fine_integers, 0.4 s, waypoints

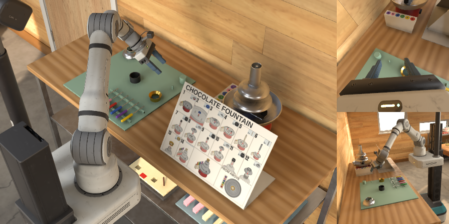R 632 279 151, 35 -57 -74, -86 -51 0, 65. Base. Camera -453 -906 1384, 50 53 -68, 71 -71 -3
63159,27915,15058,22980,-13036,8910,6487,0,0,0

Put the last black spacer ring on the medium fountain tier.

59970,42321,8119,23025,-13037,8891,6487,-1,0,-1
